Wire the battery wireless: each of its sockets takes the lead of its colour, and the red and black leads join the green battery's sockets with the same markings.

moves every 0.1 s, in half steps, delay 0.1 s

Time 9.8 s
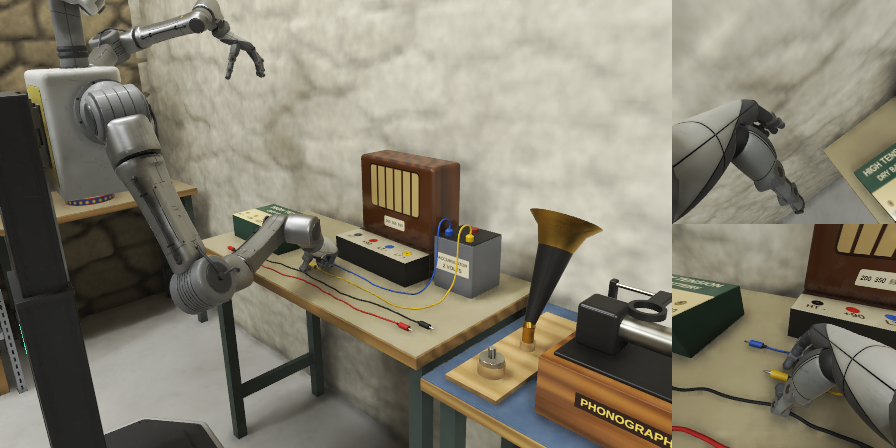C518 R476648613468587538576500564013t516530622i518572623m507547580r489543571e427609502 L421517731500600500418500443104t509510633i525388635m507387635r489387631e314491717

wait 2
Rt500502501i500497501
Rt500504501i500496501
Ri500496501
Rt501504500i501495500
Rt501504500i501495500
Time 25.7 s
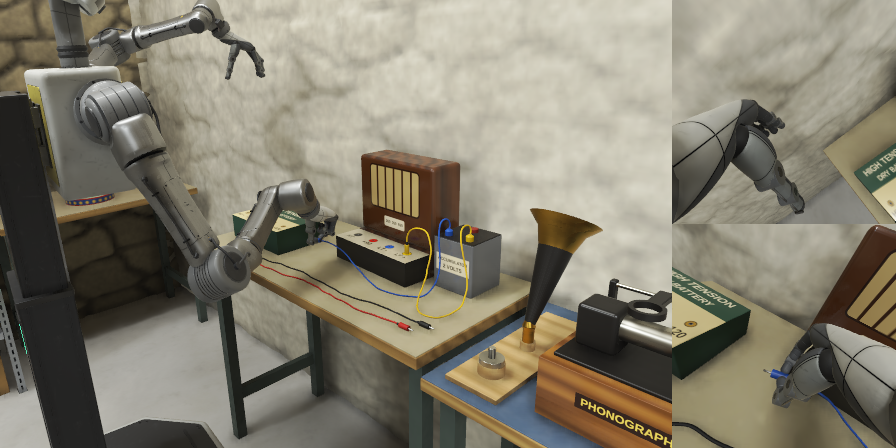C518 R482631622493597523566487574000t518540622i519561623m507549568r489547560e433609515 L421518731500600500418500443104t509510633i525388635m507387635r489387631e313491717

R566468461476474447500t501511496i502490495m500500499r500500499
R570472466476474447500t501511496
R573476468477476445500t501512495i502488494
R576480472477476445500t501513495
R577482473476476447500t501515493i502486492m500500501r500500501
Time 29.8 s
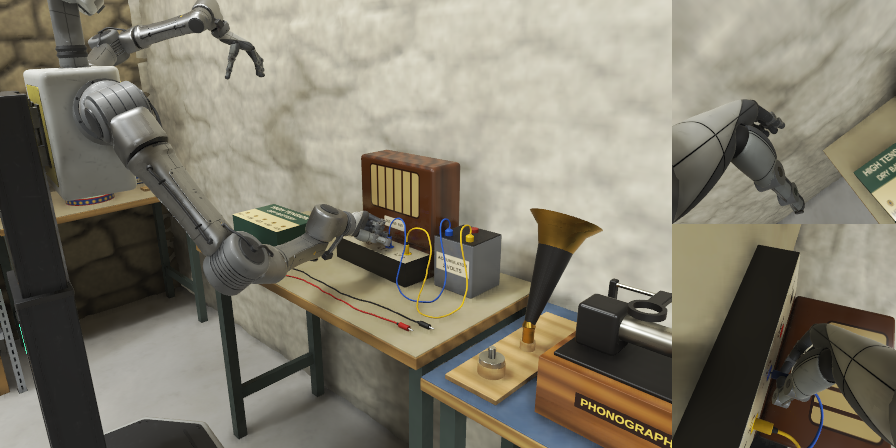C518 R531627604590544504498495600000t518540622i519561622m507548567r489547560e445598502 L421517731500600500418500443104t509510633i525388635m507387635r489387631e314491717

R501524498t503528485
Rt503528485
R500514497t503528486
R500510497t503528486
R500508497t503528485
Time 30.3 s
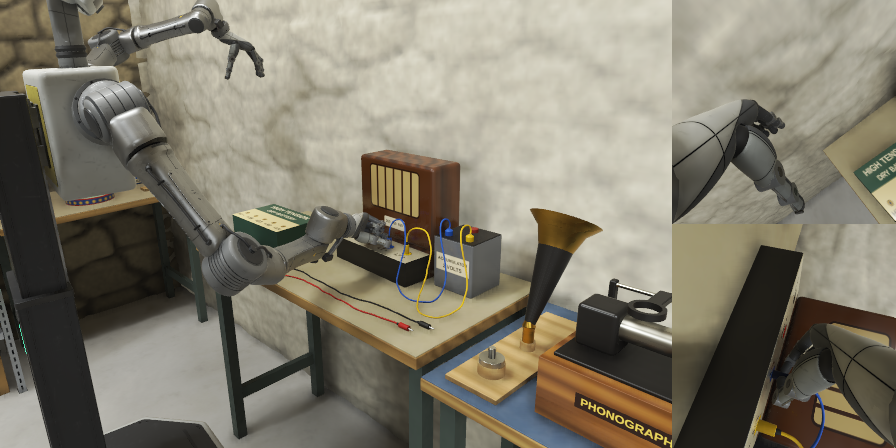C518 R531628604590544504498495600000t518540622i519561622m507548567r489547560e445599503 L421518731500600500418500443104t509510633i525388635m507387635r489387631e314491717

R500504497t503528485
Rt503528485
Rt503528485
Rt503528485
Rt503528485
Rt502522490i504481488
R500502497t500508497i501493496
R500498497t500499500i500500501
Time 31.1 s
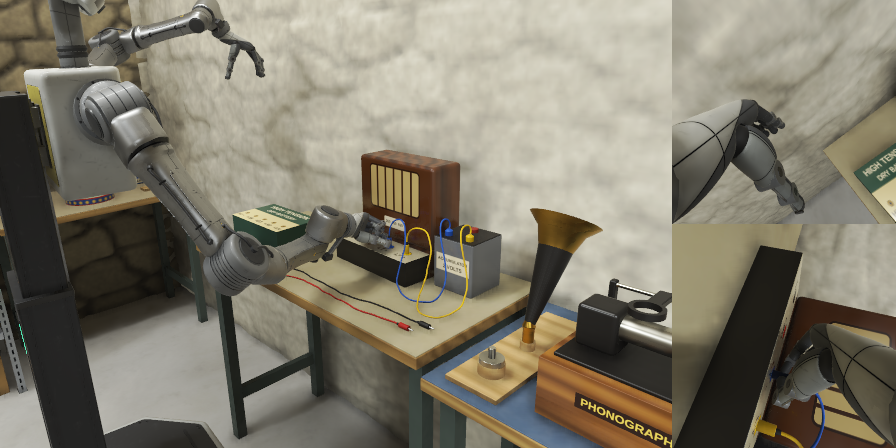C518 R531628604590544504498495600000t518540622i519561622m507548567r489547560e445599502 L421517731500600500418500443104t509510633i525388635m507387635r489387631e314491717

R497498498i500501500
R495498497t500499500i500501500
R491494496t500499500
R482490497t500497500i500503500
R467488499502500504500t499493500i499507500m500499504r500499503
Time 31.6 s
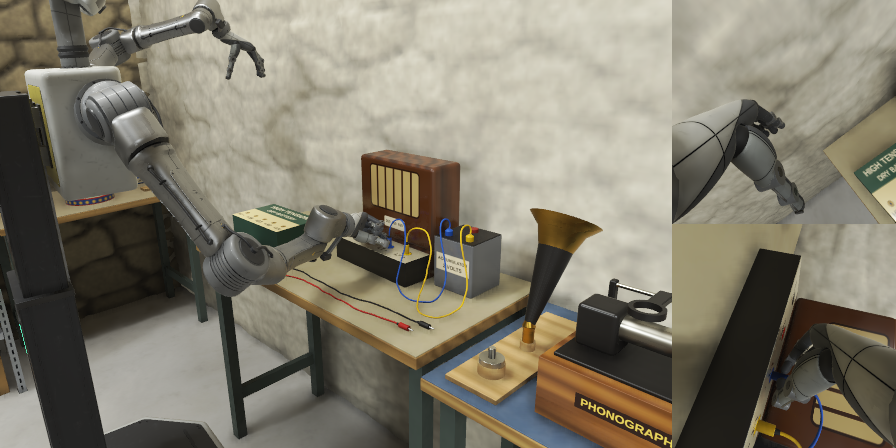C518 R530627604590544504498495600002t518537622i519562623m507548567r489547560e445599502 L421518731500600500418500443104t509510633i525388635m507387635r489387631e313491717

R449486503505504511500i499508500m500498507r500497507e499496487
R426484514510508521500i499505500m500498508r500497507
R408488526513512531500i500502501m500500507r500498507
R393490538516516540500i500501501m500501506
R383488545517518546500
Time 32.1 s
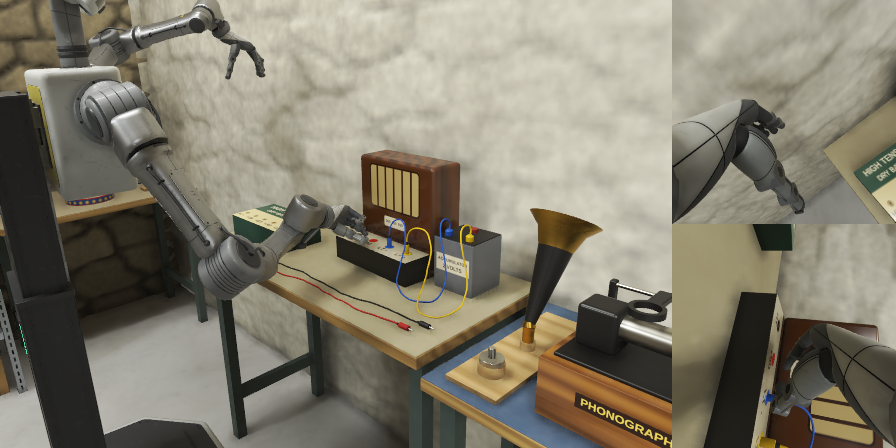C518 R513625608581559503505488599011t516531622i518571623m507547577r489543569e443599499 L421517731500600500418500443104t509510633i525388635m507387635r489387631e313491717

R378486549519520550500r500500501
R378486549519520550500
R380486550519520550500
R381486548519518550500r500500501e449538569
R379490547519518550500e440536568
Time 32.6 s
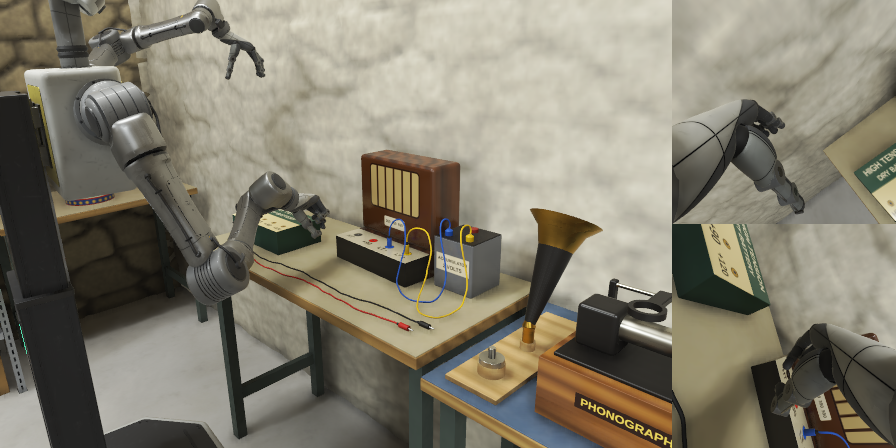C518 R481623621550587504529479593012t516531622i518571624m507547580r489543571e433609512 L421518731500600500418500443104t509510633i525388635m507387635r489387631e314491717

R380496546520518548500e429534567
R379500547520520548500e420532566
R382506547519520550500e448518547
R383514545519518550500e487504522
R387522543519518550500e498500506
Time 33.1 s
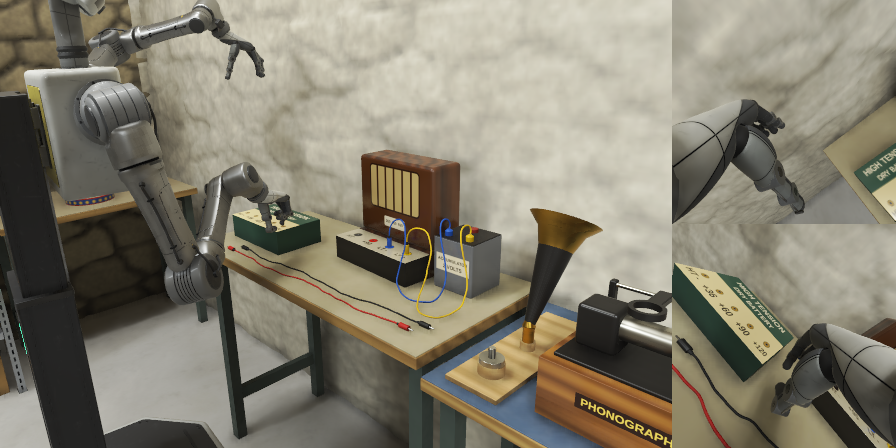C518 R448624634510598515553482583012t516531622i518571624m507547580r489543572e415617527 L421517731500600500418500443104t509510633i525388635m507387635r489387631e314491717

R388536541520518548500e498500499
R391546541520518548500e489502495
R403558534518516544500e485504490
R419560531516514540500e482504490
R446550521512510528500e496502492
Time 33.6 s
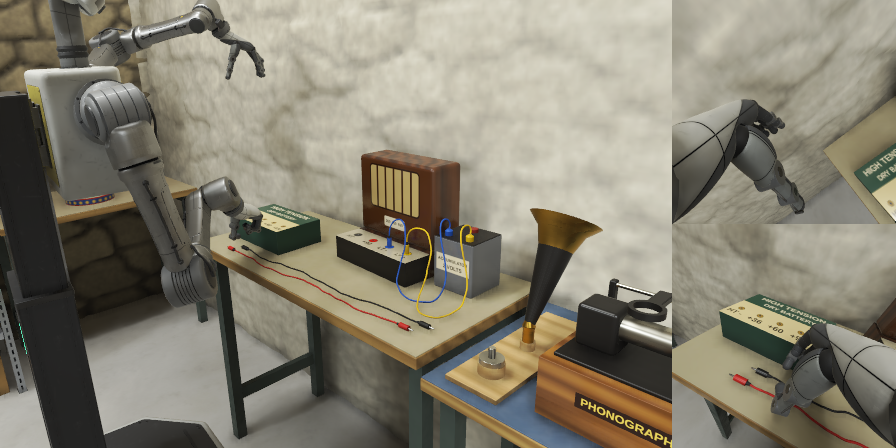C518 R418636646472590533571497570012t516531622i518571624m507547580r489543572e412618527 L421518731500600500418500443104t509510633i525388635m507387635r489387631e314491717

R472534512507506517500e499500494
R490518503e500500497
hold
hold
hold
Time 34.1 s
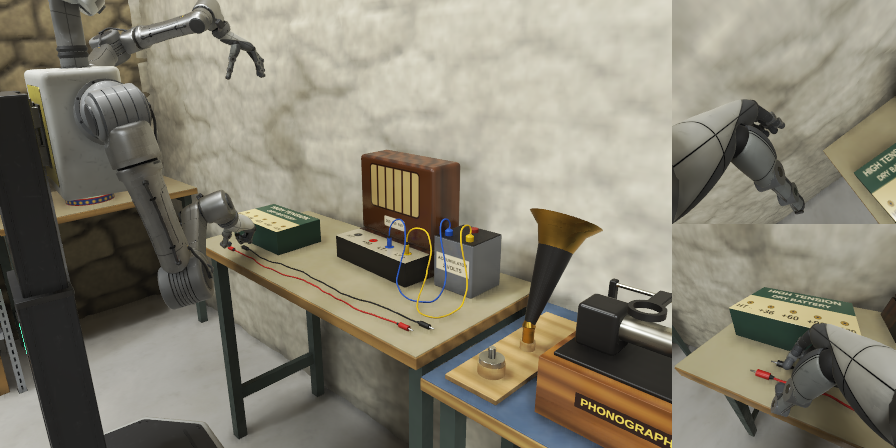C518 R414641648466587536573500568012t516531622i518571624m507547580r489543572e411618526 L421518731500600500418500443104t509510633i525388635m507387635r489387631e314491717

hold
hold
R502500497
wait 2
R500498497502500501500
hold
R498500499
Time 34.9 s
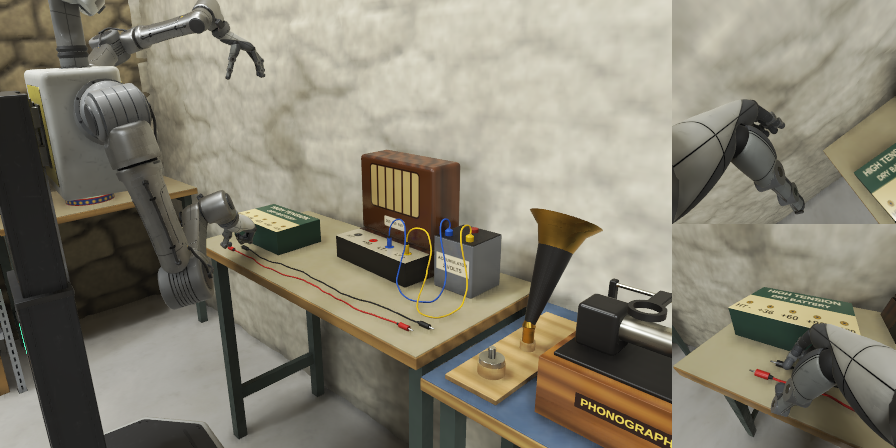C518 R414641648466587537573500568012t516531622i518571624m507547580r489543572e411618526 L421518731500600500418500443104t509510633i525388635m507387635r489387631e314491717

R494506508500502500500
R489514519500504500500
R484524530500504500500
R480530535500504500500
R483528527501504498500
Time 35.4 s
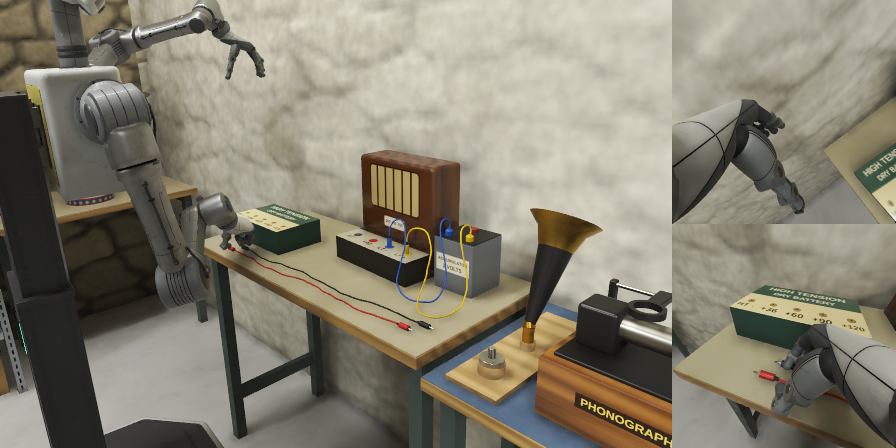C518 R412644652466586537574500567012t516531622i518571624m507547580r489543572e408619529 L421518731500600500418500443104t509510633i525388635m507387635r489387631e314491717

R490522515
R494514505
R497510500
hold
Rt500499501i499501500
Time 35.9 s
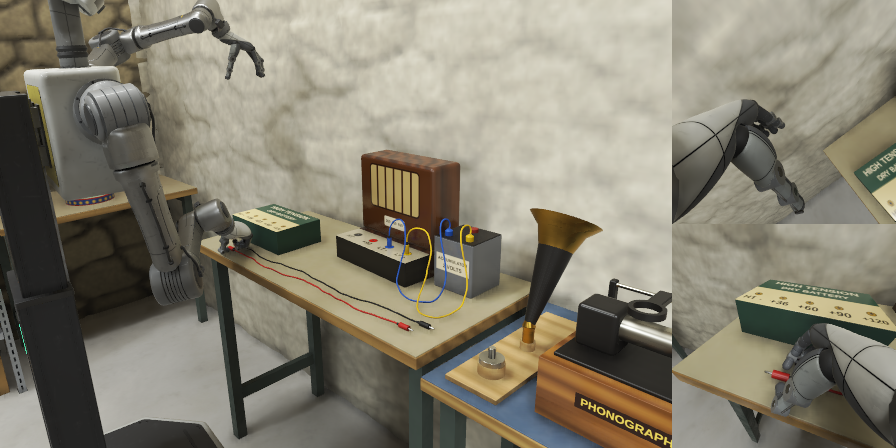C518 R410649657468586538575499566012t517531621i518571623m507547580r489543572e404619533 L421517731500600500418500443104t509510633i525388635m507387635r489387631e314491717

hold
hold
Rt500500501i500499501
Rt500504501i500496501
R500506497499502502500
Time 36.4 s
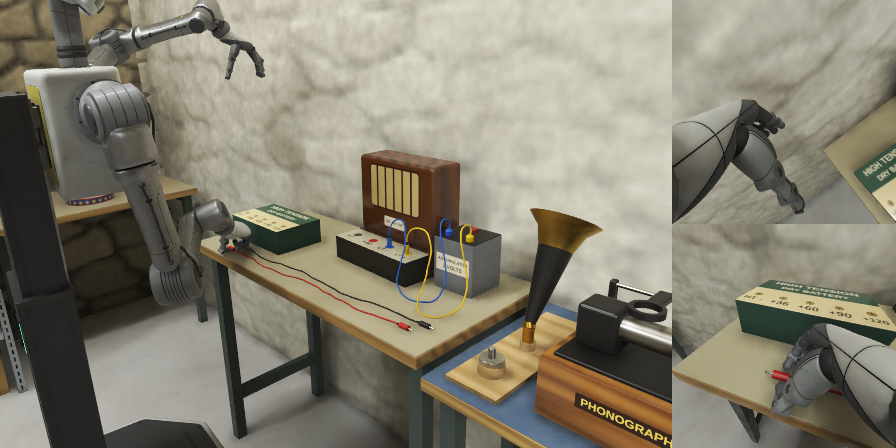C518 R409649657468586538575499566012t517531622i518571623m507547580r489543572e404619533 L421518731500600500418500443104t509510633i525388635m507387635r489387631e314491717

R500506497t501504500i501495500
Rt501504500i501495500
Rt500504500i500495500
Rt501504500i500496500
Rt500499500i499500500
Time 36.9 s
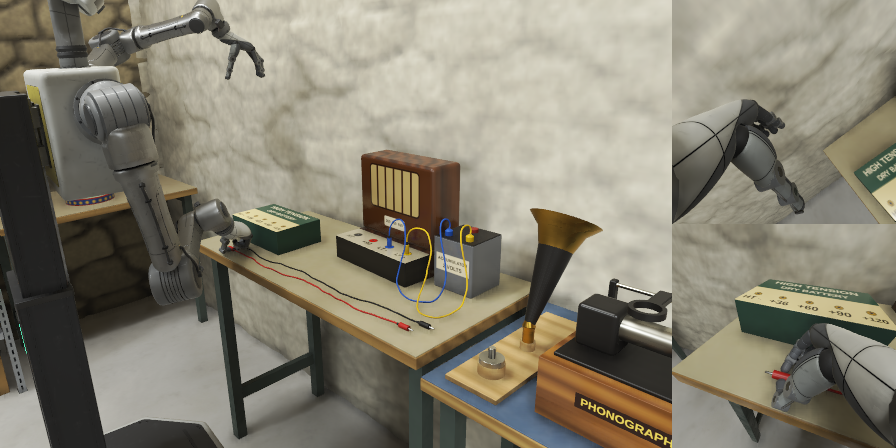C518 R409649657468586538576500565002t517537622i519563624m507547580r489543572e403619533 L421518731500600500418500443104t509510633i525388635m507387635r489387631e314491717

Rt501509497i502491495m500500499r500500498
Rt502519492i504481489m500500496r500500497
R501502496t503527488i505476484r500500497
R501496496t503525489m500500497r500500497
R501488496t502526489i505477486m500500497r500500497
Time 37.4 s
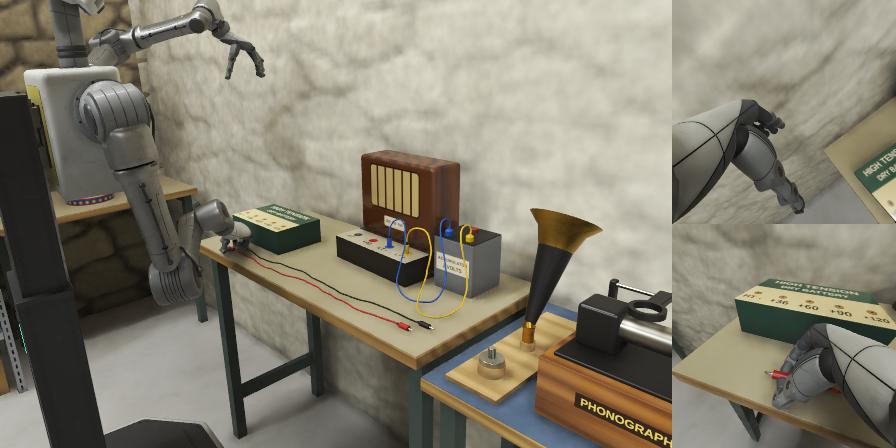C518 R409649657467586538576500565000t518539621i519561622m507547576r489543569e403619533 L421518731500600500418500443104t509510633i525388635m507387635r489387631e314491717

R500472490t502523490i504479487m500500497r500500497e514498498
R500460486t501518492i503484491m500500497r500501497
R501460481t501512495i502488494m500500497r500501497
R500466483t500511496i501490496m500500497r500501497e525496493
R501480488t501511496m500500497r500501497e525496496
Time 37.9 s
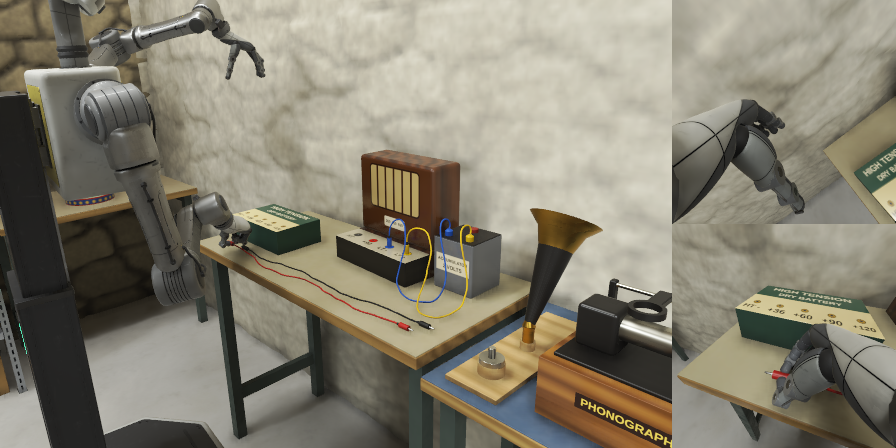C518 R410642655467586538576500565000t518539621i519561622m507548572r489544564e405619532 L421518731500600500418500443104t509510633i525388635m507387635r489387631e314491717

R501492496t501511496i502490495m500500497e517498500
Rt500511496m500501498r500501498
Rt500511496r500502499
Rt501511496
Rt501511496
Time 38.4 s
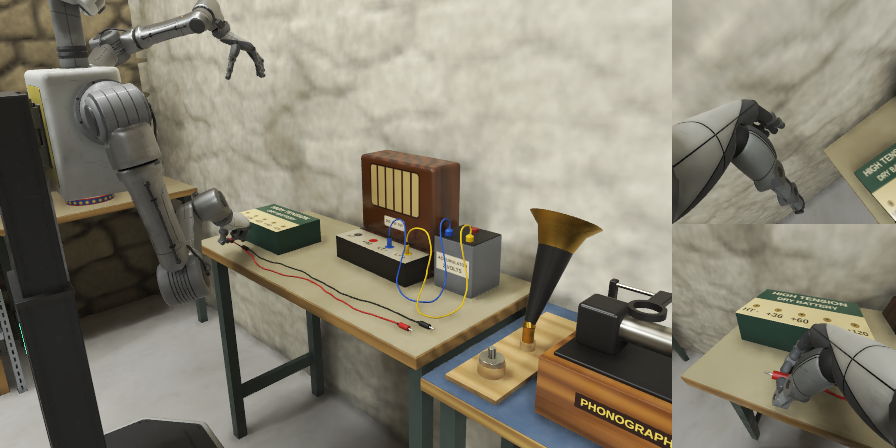C518 R410640653467586538576500565000t518539622i519561623m507548568r489547560e408619531 L421518731500600500418500443104t509510633i525388635m507387635r489387631e314491717

R496492502501498498500t501511496
R490482510500498497500t501511496
R480464525497496493500t501511496
R469444544496494488500t501511495
R461424563494492481500t501511495
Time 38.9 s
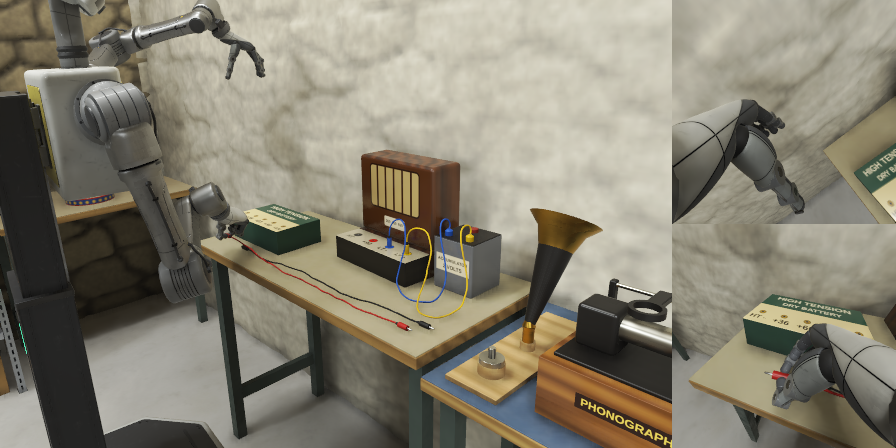C518 R407636657469588537575498567000t518539622i519561623m507548568r489547560e408619535 L421518731500600500418500443104t509510633i525388635m507387635r489387631e314491717

R459412576492490477500t500511496e527466626
R463406584490488473500t500513495i502488494e576438643
R468404587487486469500t501516494i503486493e610404657
R472404588489484468500t501518492i503483490e612374664
R472400588489484468500t502521490i503481488e595348661
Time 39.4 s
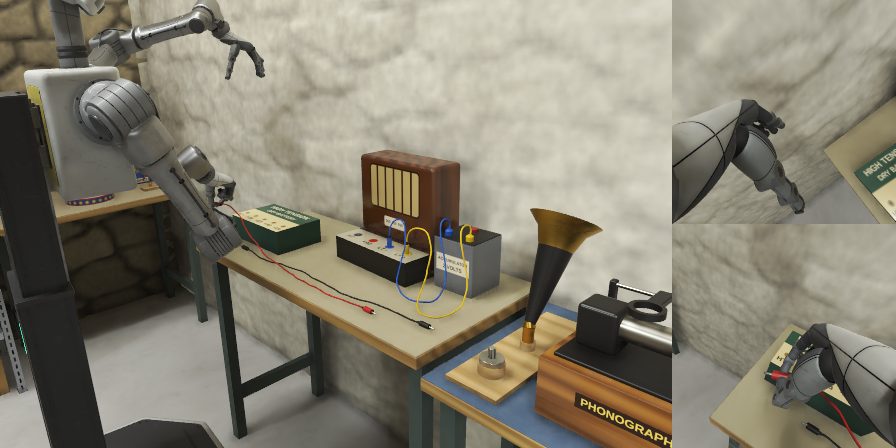C518 R398611680490596525564487575000t518539622i523560623m507548568r489547560e426600575 L421518731500600500418500443104t509510633i525388635m507387635r489387631e314491717

R474402587487484466500t502523489i501479487e569328653
R472402585487484466500t503526487i502478485e543312640
R483418569488482465500t503526487e528318613
R503440541488482462500t503527486i505477485e525340576
R529472501485480458500t503527487e533370540
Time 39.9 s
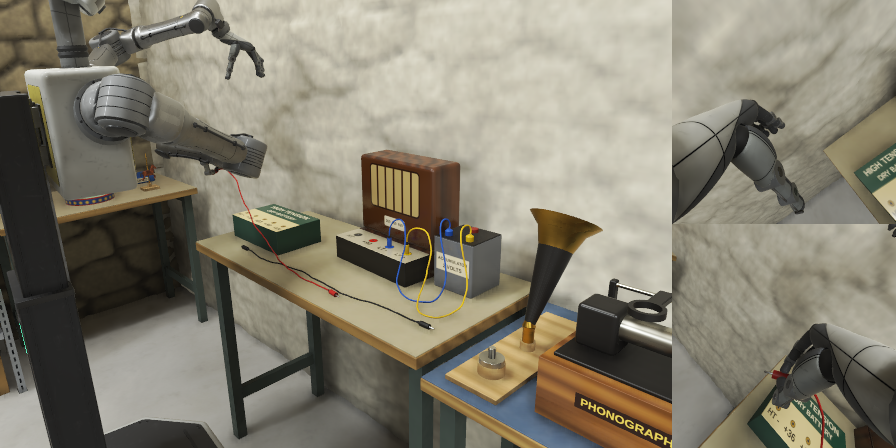C518 R395591699519597514547478585000t518539622i520560622m507548568r489547560e437556607 L421518731500600500418500443104t509510633i525388635m507387635r489387631e314491717

R554504462483478454500t503527487e545414505
R573528434482476453500t503527487e557454479
R581542420481476450500t503527486e557476467
R582548414480476449500t503527486e553480466
R581550413480476449500t503527486e551476465
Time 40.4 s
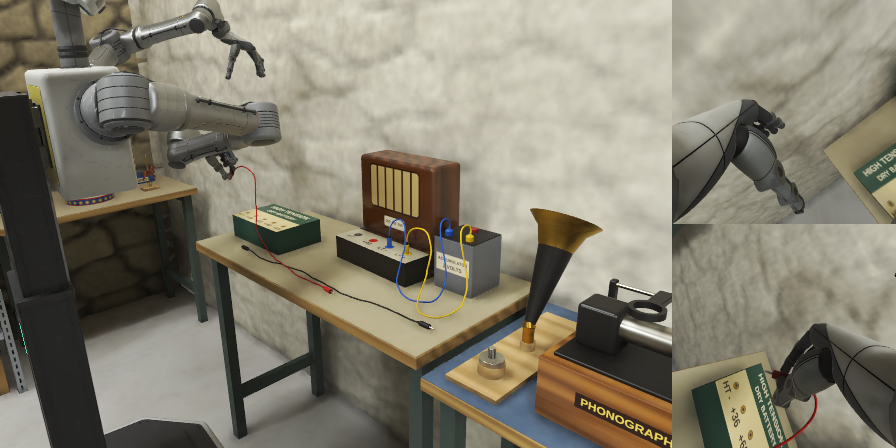C518 R412596686552585508522477595000t518539622i519560622m507548568r489547560e448543605 L421518731500600500418500443104t509510633i525388635m507387635r489387631e314491717

R581552415480478449500t503527486e546480466
R581554420480480452500t503527486e539484469
R580558431483482459500t503527486e527494475
R576562451487486466500t503527486e523498477
R566560468492490477500t503527486e518522474
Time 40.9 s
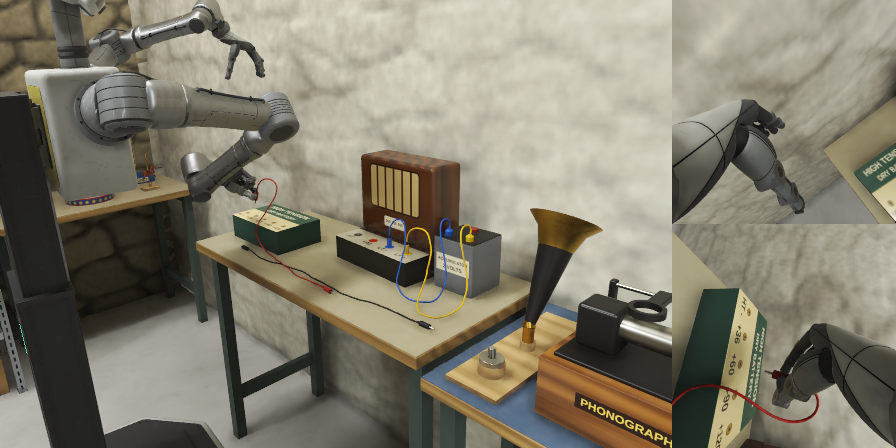C518 R434609667581558509496489599000t518539622i519560622m507548568r489547560e459539596 L421518731500600500418500443104t509510633i525388635m507387635r489387631e314491717

R550554484493494485500t502525488i504478488e516546467
R532542493t501520491i503483491m500501499r500500499e511546471
R517528497498498499500t501514494i502488495m500501498e504536481
R506514499t501512495i501490496m500500499e504520488
Rt501513495i501490495e502510494
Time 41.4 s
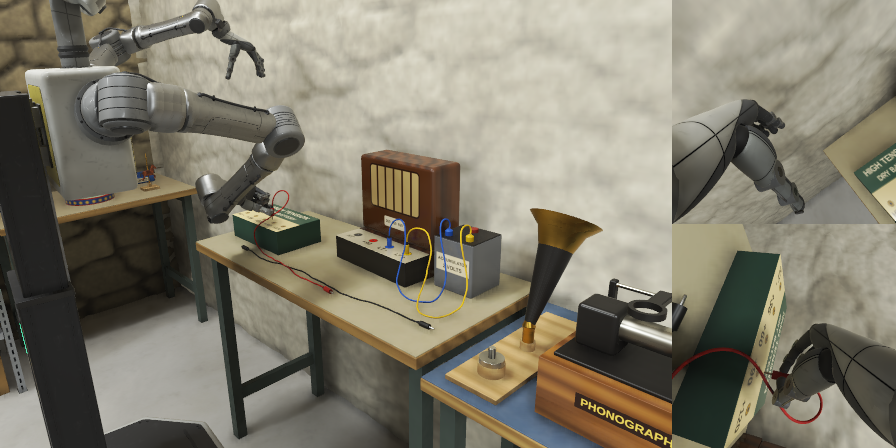C518 R444620664586551511491494599000t518539622i520561623m507549566r489547559e462547590 L421518731500600500418500443104t509510633i525388635m507387635r489387631e313491717

Rt501513495
Rt501513495i501487493m500500501r500500501
Rt501513495
Rt501513495i502487493
Rt501513495
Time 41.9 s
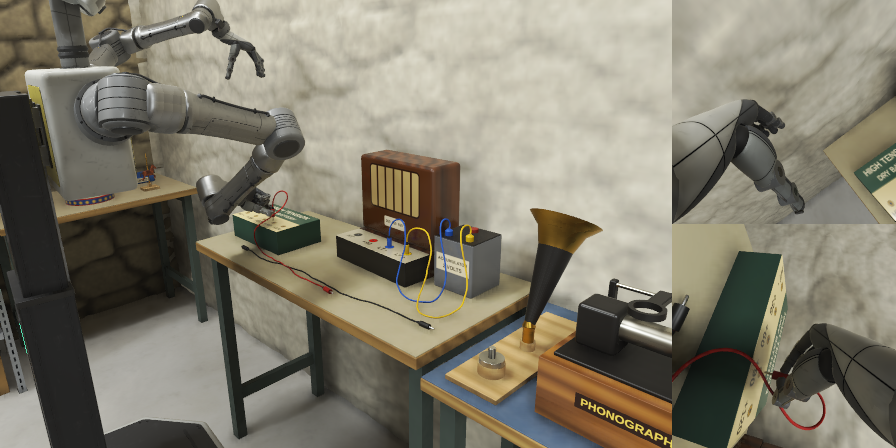C518 R444621664585551511491494599000t518539622i519561624m507549567r489547560e463548589 L421518731500600500418500443104t509510633i525388635m507387635r489387631e314491717

R500500497t501513495
R502502497t501513495
R502506497t501513495
R502510497t501513495
R501512496t501513495
R500510497t501513495e497520493
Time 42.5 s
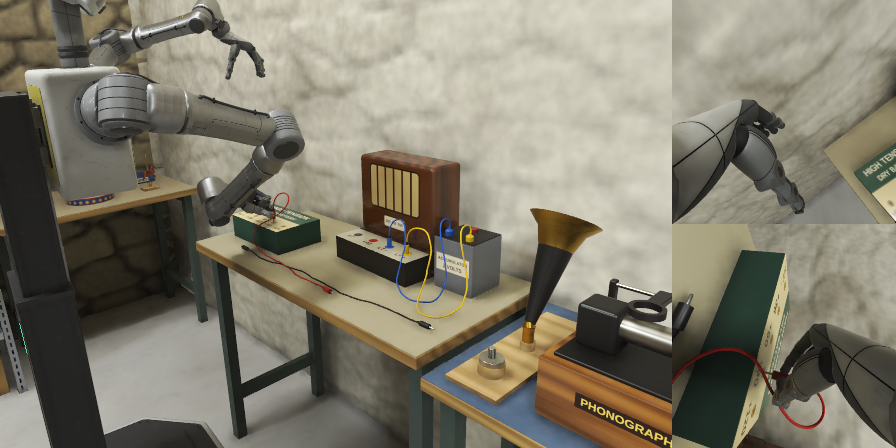C518 R444623664585551511491494599000t518539622i519561624m507549567r489547560e462549589 L421518731500600500418500443104t509510633i525388635m507387635r489387631e314491717

R500504497t501513495e499520492
Rt501515494i503486492
Rt502517493i504483491
Rt501513495i502487493
R500500497t501516494i503484492
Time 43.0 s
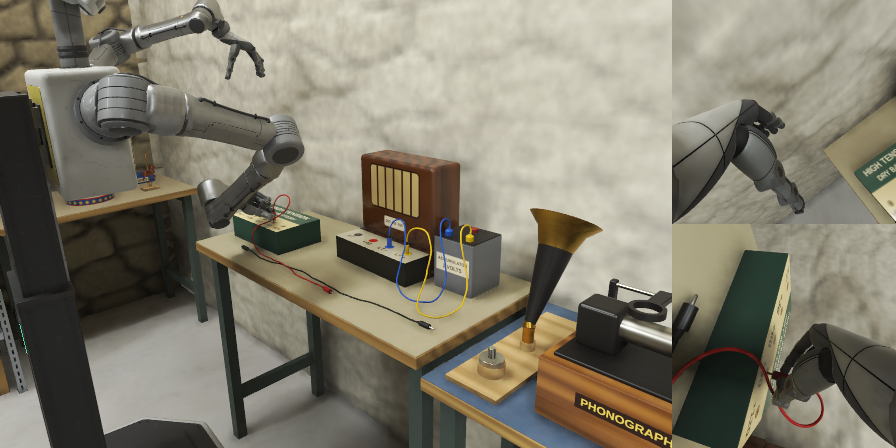C518 R444624664585551511491493599000t518539622i519561623m507549567r489547560e462552587 L421518731500600500418500443104t509510633i525388635m507387635r489387631e314491717

R500504497501500496500t502522490i504480487
R498512496501500491500t503525488i505477485e488526499
R496518495501500491500t503528486i504474482e486536495
R498518496t504530484i505472480e490536490
R500522497t504530484e491530491
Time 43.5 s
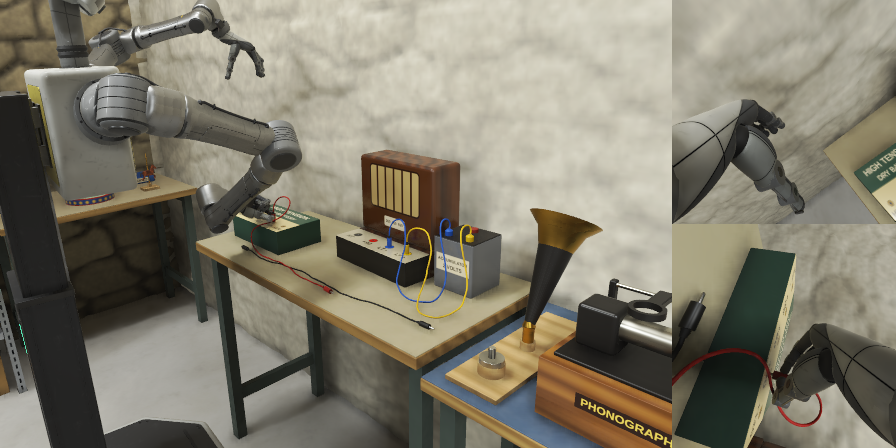C518 R444625664588547511491493599000t518539622i519560623m507549567r489547560e461557586 L421517731500600500418500443104t509510633i525388635m507387635r489387631e314491717

R501522498t504530484
R500520497t504530484
Rt504531484
Rt504531484
R501512496t504531484
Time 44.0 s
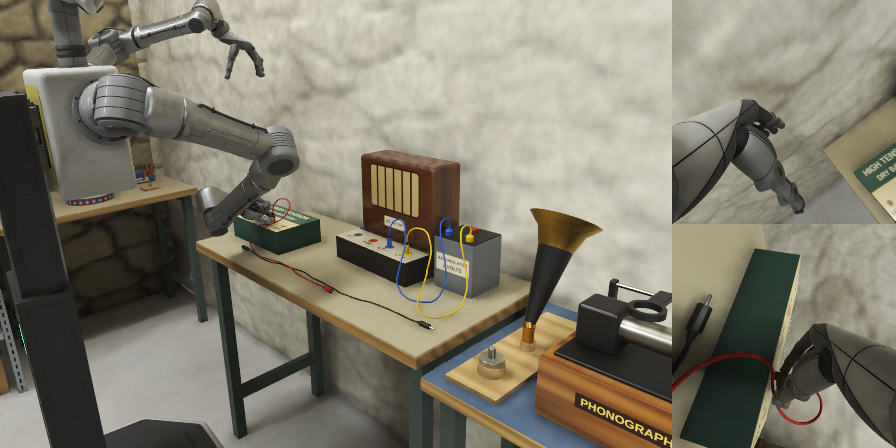C518 R444627664588546511491493599000t518539622i519560623m507549567r489547560e460559586 L421517731500600500418500443104t509510633i525388635m507387635r489387631e314491717

R501508496t504531484
R502506497t504531484
R501504496t504531484
Rt504531484
Rt504530484
Rt504530484
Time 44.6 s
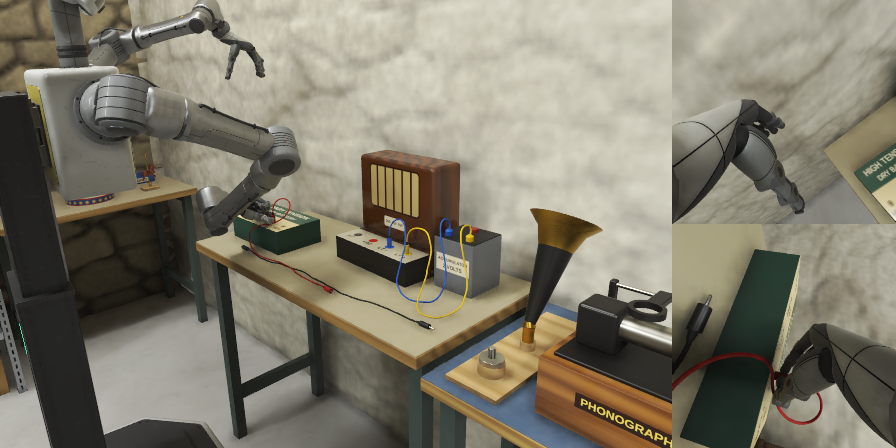C518 R444627664588547511491493599000t518539622i519560623m507549567r489547560e461559586 L421518731500600500418500443104t509510633i525388635m507387635r489387631e314491717

Rt504530484
R501502498t503526488i505476485m500499501r500499501
R501498498t499508499i501494499m500499505r500498504
R500496497t496483507i498520508m499501508r500499506
R498498496t495474507i497530508m499499510r500497508
R495498497t495471505i497532505m500499508r500498507
R486494495t497484501i499514501
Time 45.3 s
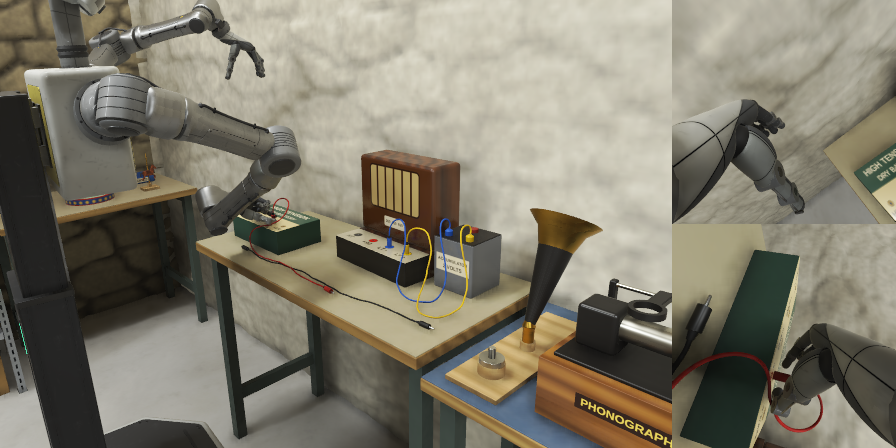C518 R444626664588547511491493599035t513516630i516588632m507547579r489543569e460559586 L421518731500600500418500443104t509510633i525388635m507387635r489387631e314491717

R476488496502502504500i500503500
R466484493505508513500i500498500
R462484488510514527500t500501500e497516493
R462488481515520542500e506524477
R468492475519524553500e513532460
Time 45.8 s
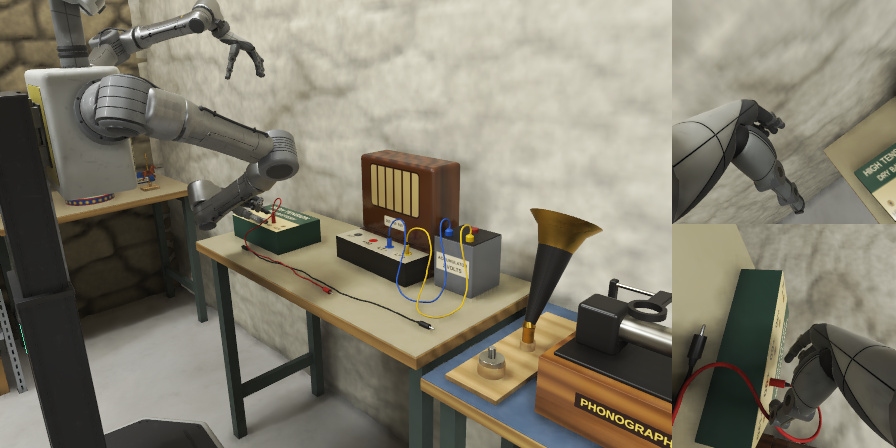C518 R436624663581558508499488599041t512511630i516591631m507547580r489543571e460561585 L421518731500600500418500443104t509510633i525388635m507387635r489387631e313491717

R472496471521526557500e514540449
R474498467523526558500t500499500e512544440
R475500466521526557500e510548434
R475500466521526557500e508548430
R477506467522526559500e503550426
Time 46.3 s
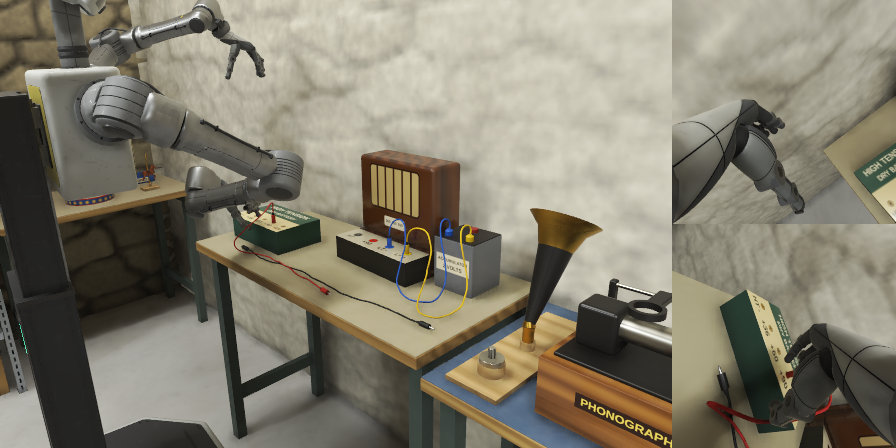C518 R428625655545589507531478593041t512511630i516591631m507547580r489543571e463571572 L421517731500600500418500443104t509510633i525388635m507387635r489387631e314491717

R480512466522528559500e499552421
R481516467520528558500e492554417
R481522467521526557500e486554412
R482528470523526558500e481554409
R487534476521526557500e474552411
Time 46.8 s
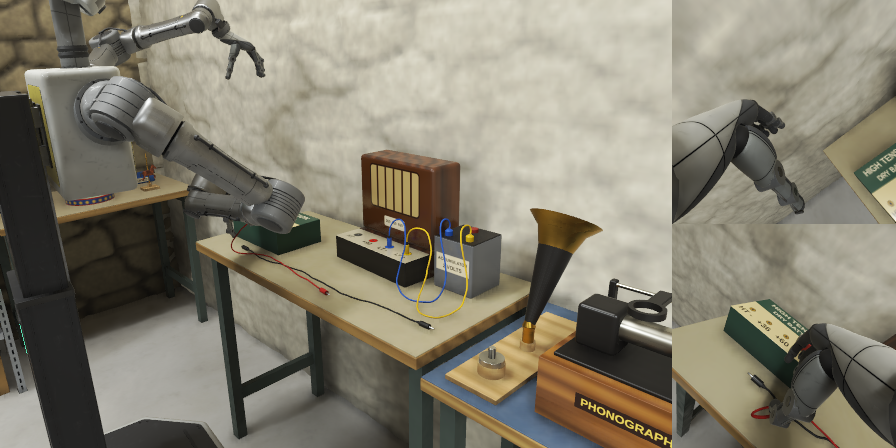C518 R420629648498598520561486578042t512511630i516591631m507547580r489543571e462584551 L421518731500600500418500443104t509510633i525388635m507387635r489387631e314491717

R489536485519524553500e470548421
R491534491516520543500e469538439
R494526498512514528500e476528461
R496516499509508516500e484516481
Re493506493
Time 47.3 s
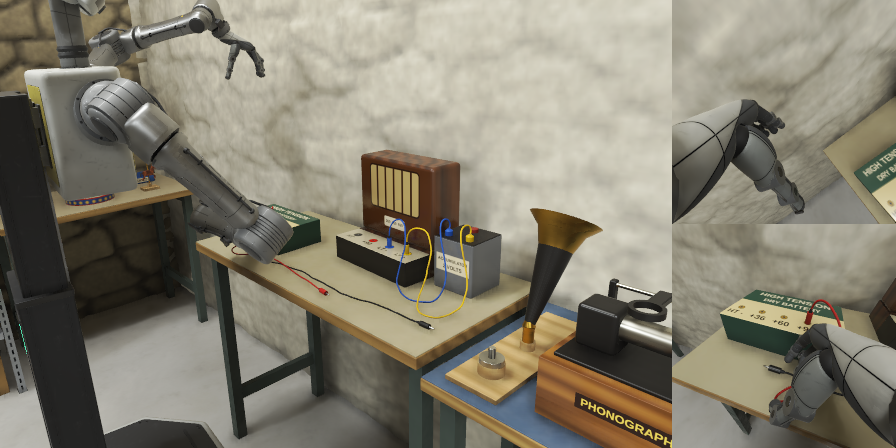C518 R417637647467587536576502565042t512511630i516591631m507547580r489543571e455595534 L421518731500600500418500443104t509510633i525388635m507387635r489387631e314491717

hold
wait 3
R498498499
hold
hold
hold
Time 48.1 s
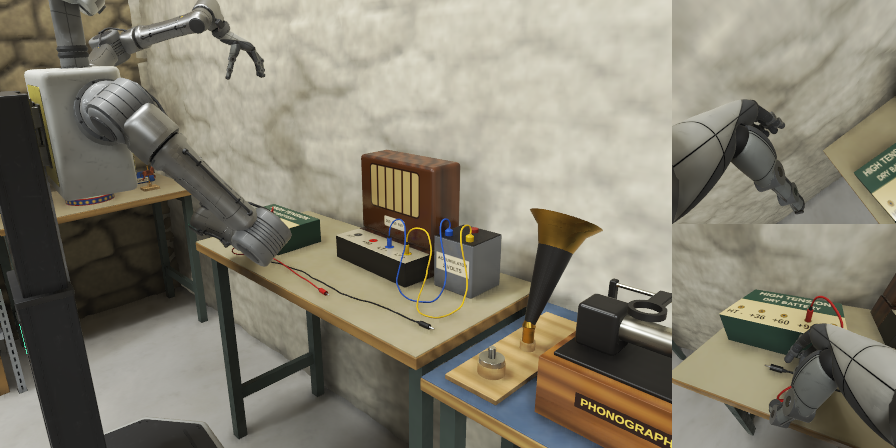C518 R417637647466587537577503564042t512511630i516591631m507547580r489543571e454596533 L421518731500600500418500443104t509510633i525388635m507387635r489387631e314491717

R498506506
R498514513499500502500
R498524520
R498530523
R498530513
R496522502
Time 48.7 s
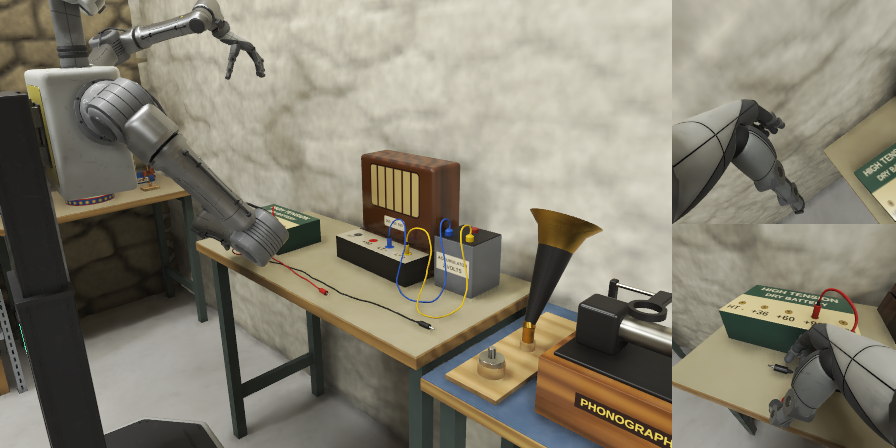C518 R416642651466587536577504564042t512511630i516591631m507547580r489543571e452597536 L421518731500600500418500443104t509510633i525388635m507387635r489387631e314491717

R488512489
R479504481e493508493
R473500476e492508490
R472496473e492508487
R482484477e498502489
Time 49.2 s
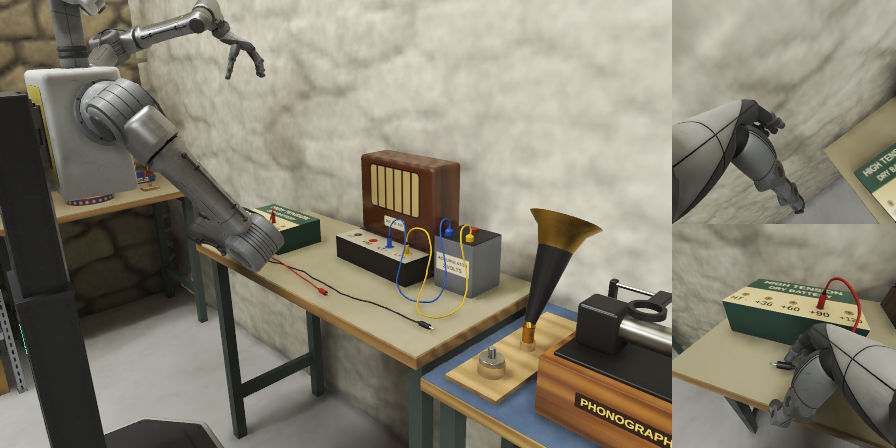C518 R412645649466587536577503564042t512511630i516591631m507547580r489543571e448600534 L421518731500600500418500443104t509510633i525388635m507387635r489387631e314491717

R496472485e509492494
R505464489r501500501e516486499
R507466493e516488501
R503480495e510492502
R502492497
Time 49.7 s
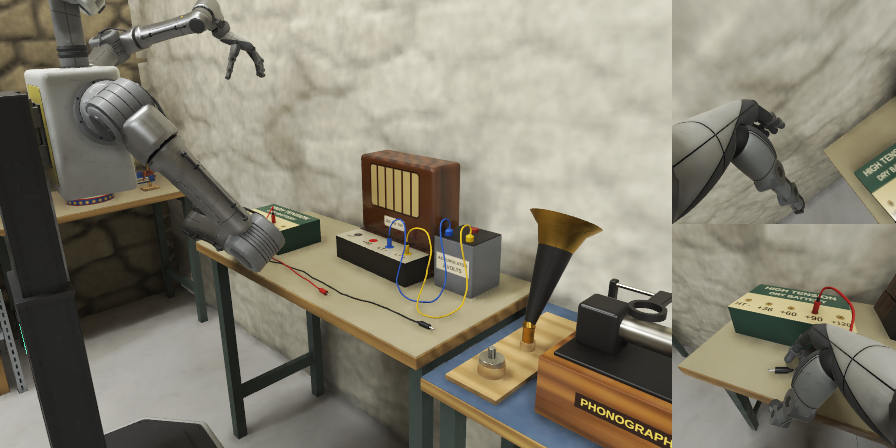C518 R411639646466587536577503564042t512511630i516591631m507547580r490543572e451599533 L421518731500600500418500443104t509510633i525388635m507387635r489387631e314491717

hold
hold
R502502501500498500500t500502498i500498498
R505506503500492500500t501505495i500495495
R511512508503486500500t502508493i500492493
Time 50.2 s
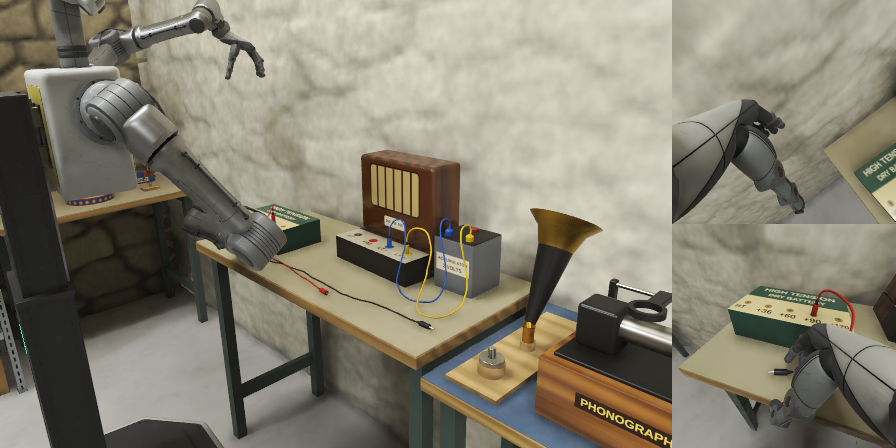C518 R412639646465587536576504565039t513512629i516589630m507547580r490543572e452598533 L421518731500600500418500443104t509510633i525388635m507387635r489387631e314491717

R515516510503480500500t502509495i501491495
R515518513504478498500t502509497i501490497
R517518514504476498500t501507499i501490499
R517518514501478498500i501494500
R514520512501478498500t500503500i500496500
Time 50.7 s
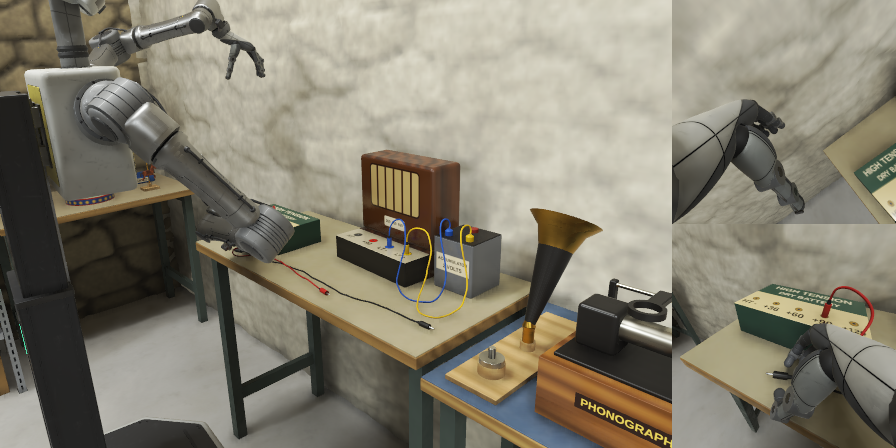C518 R415643649461586532565501576021t515524622i517575624m507547580r490543572e456594534 L421518731500600500418500443104t509510633i525388635m507387635r489387631e314491717

R508520510503482500500t501504500i500498500e517482514
R503520507503488500500e508492513
R498516503t500502499i500497499r499500499e499500509
R496514499t500505499i501492498m500500497r499500497
Rt500501500i500501500m499500500r499500500
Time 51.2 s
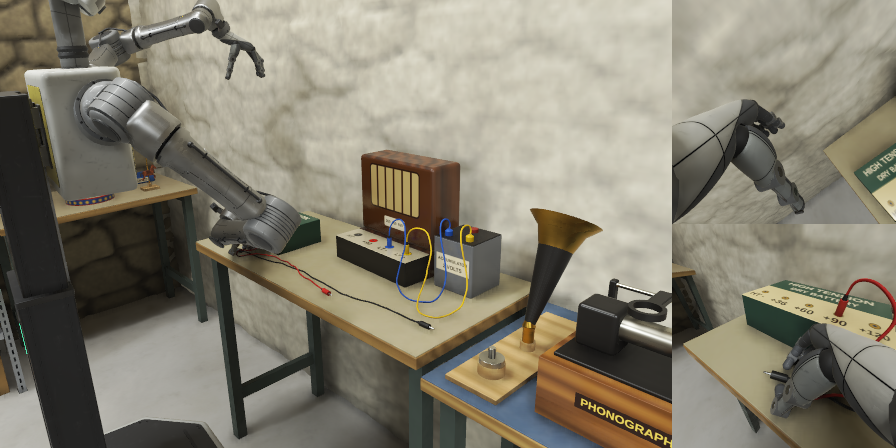C518 R416648652458587527554500584014t516529622i518571623m507547580r490543572e460590537 L421518731500600500418500443104t509510633i525388635m507387635r489387631e313491717

Rt500501501m500500501r500500501
Rt500500502i499504501
R500504500i499503501
hold
Rt500500502
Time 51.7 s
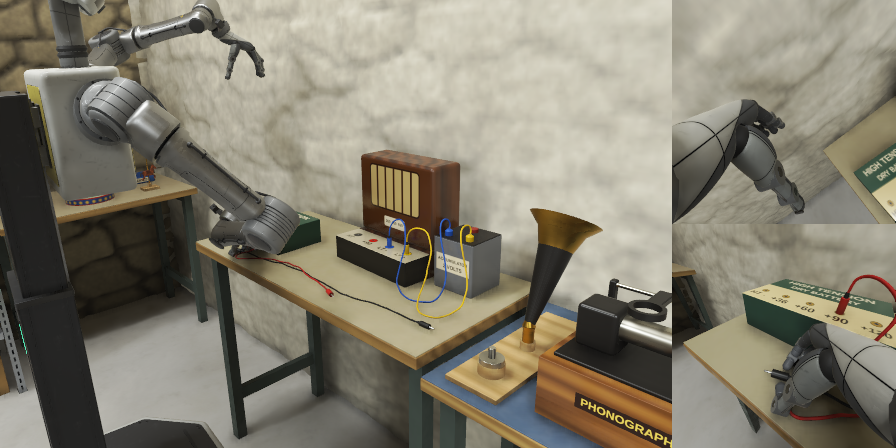C518 R416649652458586527554500584012t516531621i518570623m507547580r489543571e459590537 L421518731500600500418500443104t509510633i525388635m507387635r489387631e314491717

Rt500501501i500500501
Rt500504501i500496501
hold
Rt501504500i501495500
Rt501504500i501495500
Rt501504500
